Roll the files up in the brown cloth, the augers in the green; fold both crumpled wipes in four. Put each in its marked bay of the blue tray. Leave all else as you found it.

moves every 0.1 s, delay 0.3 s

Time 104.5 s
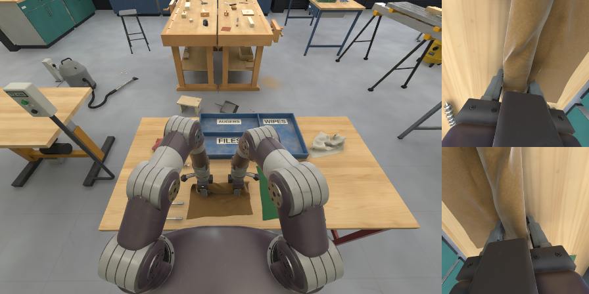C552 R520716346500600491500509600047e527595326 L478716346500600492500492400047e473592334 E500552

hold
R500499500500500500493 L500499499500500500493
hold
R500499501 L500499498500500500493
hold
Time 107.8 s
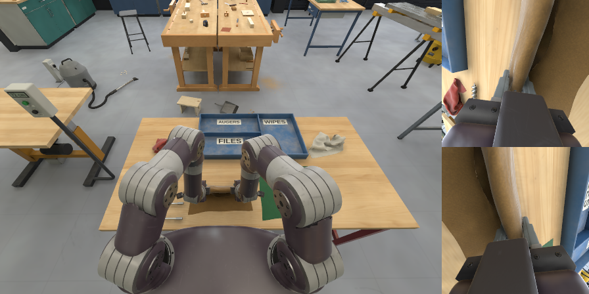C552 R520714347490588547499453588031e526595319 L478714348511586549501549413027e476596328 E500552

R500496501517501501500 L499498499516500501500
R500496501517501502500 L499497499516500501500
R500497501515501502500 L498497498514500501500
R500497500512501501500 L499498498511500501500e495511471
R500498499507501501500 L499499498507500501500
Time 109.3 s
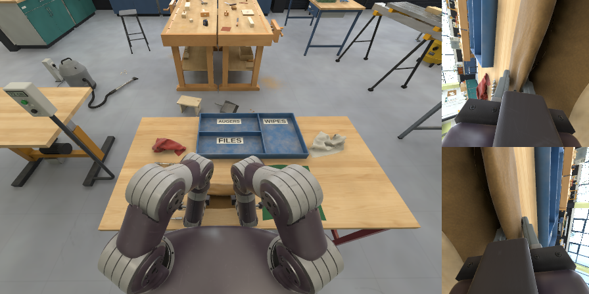C552 R520711348490556582498417556030e520612312 L478711348511555583500583444029e481612316 E500552

R500500501 L500498503
R500498501 L500498503
R500498501 L500497502
R500498501
hold
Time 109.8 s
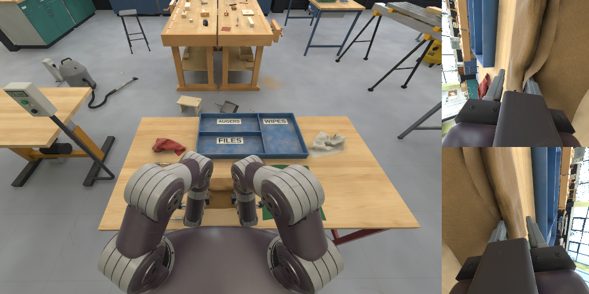C552 R520710349490555583500417556046e520610312 L478710349510556582500583444044e481611316 E500552

hold
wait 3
R500500496499500500500 L500499496499500500500
R500500493497500500500 L500499493497500500500
R500499489496500500500 L500499489496500499500
R500498487495500500500 L500499487495500499500
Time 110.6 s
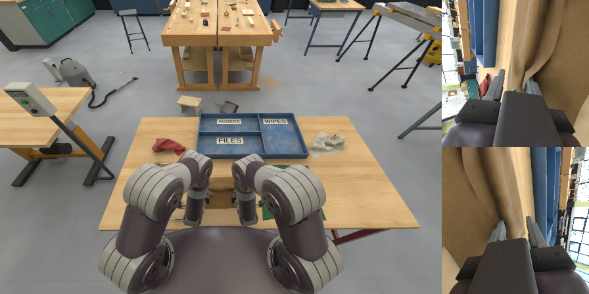C552 R520709349490556582500417556046e520610312 L478709349510556582500583444044e481611316 E500552

R500498485493499500500 L500498485493500500500
R500496484492499501500 L500496484492501500500
R500495485491500501500 L500494485491501499500
R500493487489500500500 L500493487489500499500
R499491490487499500500 L501491490487500500500
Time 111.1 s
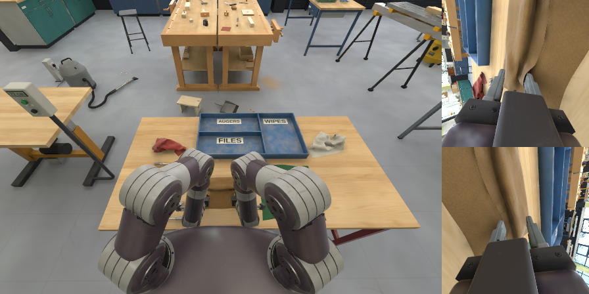C552 R520709343489564576500423564046e520606311 L478709343511564576500577436044e482607315 E500552

R500489492485499500500 L500489492485500500500
R500488495484500500500 L500488494484500500500
R500489497484500499500 L501489496484500500500
R500492501484501498500 L501492500484500501500
R500494504485501497500 L500494504484499503500
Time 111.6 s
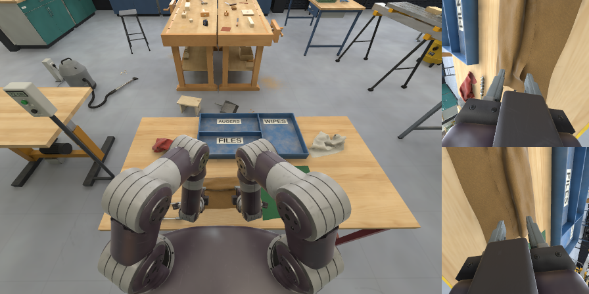C552 R520704337488580559500440580046e522592311 L478704337511580559500560420044e479593316 E500552

R500495506485501496500 L500495506484499503500
R501495506484501496500 L500495506485499503500
R500495506484501497500 L500494505485499503500
R500495505485501497500 L500494504485499503500
R501495504489501497500 L500495503488499502500
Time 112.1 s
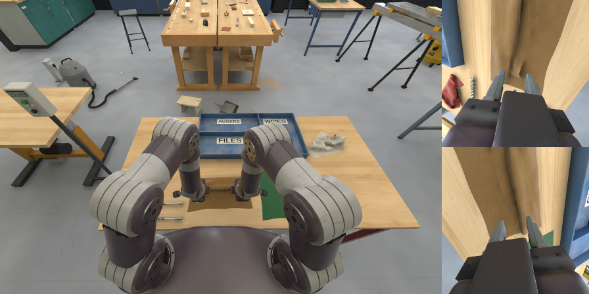C552 R520701338492593537499463593046e526578313 L478701338508593536499536407044e474578317 E500552

R500496502492500498500 L501497502491500501500
R499496503493500499500 L501497502493500501500
R499496503494500499500 L500496503494500502500
R499499501494500499500 L501497501494500501500
R496499501493501500500 L503498500493499501500
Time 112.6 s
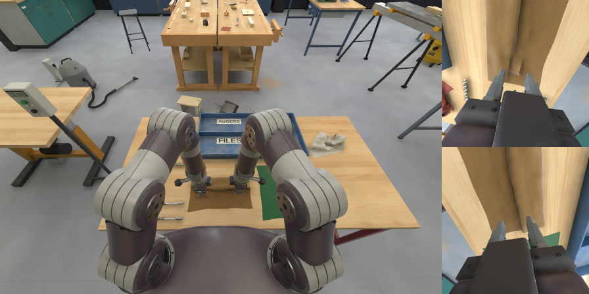C552 R520698341497599512499488599046e527574319 L478698341503599512499512401044e472573320 E500552

R499497501493501498500e501501502 L501497501494499502500e503499510
R503497501 L498498501
L499499500499500501500
hold
hold
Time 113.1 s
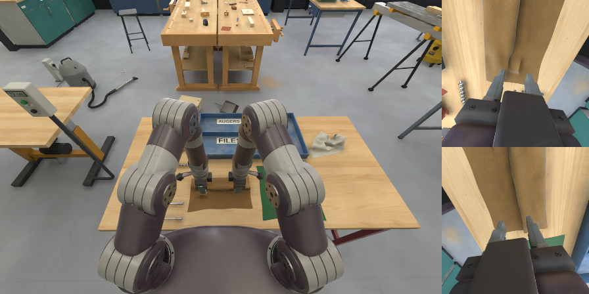C552 R520698342500600500500500600046e525573325 L478697341500600500500500400044e474572326 E500552

R500505493500500500489 L500506492500500500491
R500513483 L499514484
R500522473 L499522474
R500528469 L500527469501500500500
R500528475 L500528475
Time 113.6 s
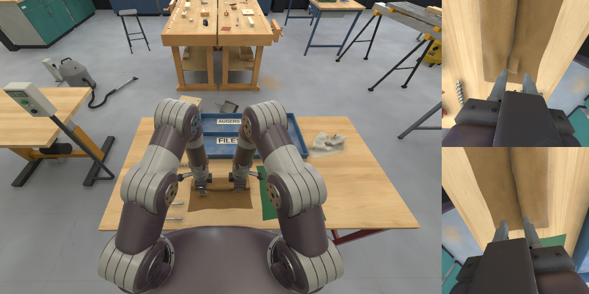C552 R520698341500600500500500600035e525573325 L478698341500600500500500400035e474573327 E500552

R500524485 L500524486
R500520493 L500520494
R500516498 L500515498
R500510499 L500510499
R500504500 L500505499
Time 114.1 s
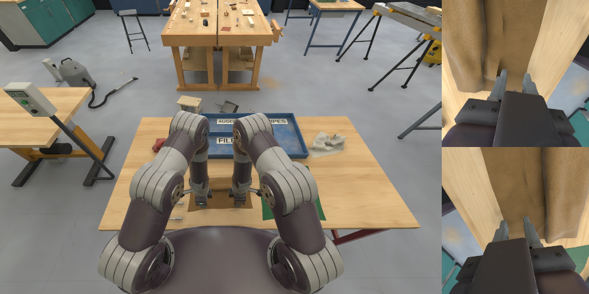C552 R520713329500600500500500600035e520585328 L478713329500600500500500400035e479585331 E500552

R500503499
hold
hold
hold
R500503499501500500497 L500502500500500500497
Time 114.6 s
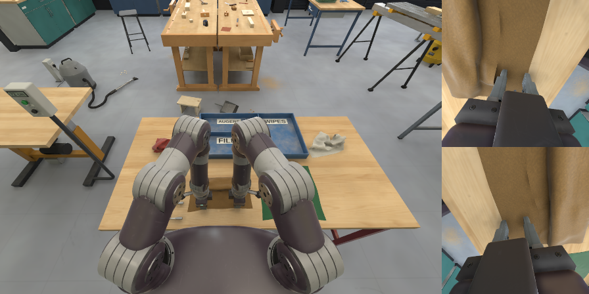C552 R520717329500600499500501600035e520590330 L478717329500600500500500400035e480590332 E500552

hold
R500503500501500500497
hold
R500503501501500500497
hold
R500503501501500500497 L500501499500500500497
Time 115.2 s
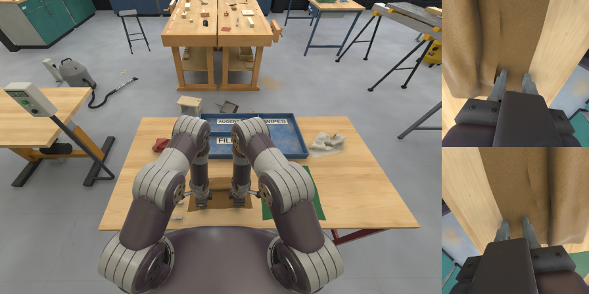C552 R520717329500600500500500600030e520590330 L478717329500600500500500400035e480590333 E500552

hold
R500503501501500500497 L500501499500500500497
hold
R500503500501500500497 L500501500500500500497
hold
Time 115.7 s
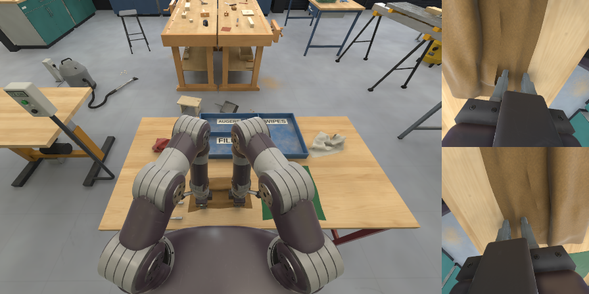C552 R520716329500600499500501600025e520590330 L478717329500600500500500400030e480590332 E500552

R500503500500500500497 L500502500500500500497
hold
R500503500501500500497 L500501499500500500497
hold
R500503500501500500497 L500501500500500500497
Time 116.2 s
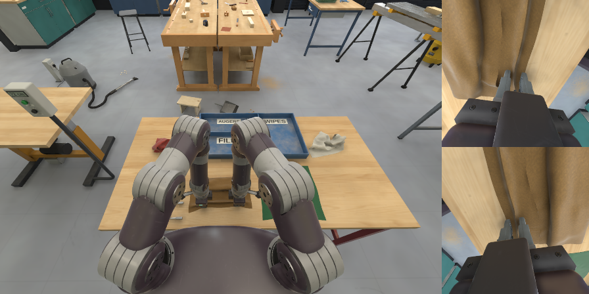C552 R520716329500600500500500600018e520590330 L478717329500600500500500400022e480590332 E500552

hold
R500503500500500500497 L500501499500500500497
hold
R500503501501500500497 L500501499500500500497
hold
